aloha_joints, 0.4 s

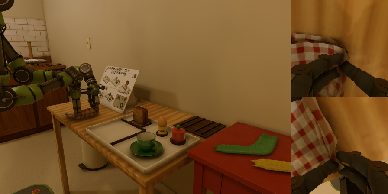R joints -11 -12 115 34 -81 123, 400 -98 814, 0 0 -100, -36 -93 0, 0, tips 0 -9 144, 12 3 145, -12 3 146. L joints -30 18 79 34 -77 119, 515 -96 815, 0 0 -100, 1 -100 0, 0, tips 0 9 145, 12 -4 147, -12 -3 146. Torso joints 633. Base. Camera -33 -1179 1201, 64 72 -27, 74 -67 -2
[-0.518, 0.319, 1.386, 0.601, -1.350, 2.075, 0.00, 0.000, 0.009, 0.145, 0.012, -0.004, 0.147, -0.012, -0.003, 0.146, -0.191, -0.216, 2.007, 0.587, -1.407, 2.143, 0.00, 0.000, -0.009, 0.144, 0.012, 0.003, 0.145, -0.012, 0.003, 0.146, 0.633, 0.000, 0.000, 0.000]

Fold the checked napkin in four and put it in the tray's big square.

[-0.582, 0.373, 1.228, 0.601, -1.223, 2.065, 0.00, 0.000, -0.006, 0.138, 0.012, 0.009, 0.141, -0.012, 0.009, 0.140, -0.067, -0.237, 1.949, 0.629, -1.412, 1.994, 0.00, 0.000, 0.005, 0.137, 0.012, -0.006, 0.141, -0.012, -0.006, 0.141, 0.633, 0.000, 0.000, 0.000]
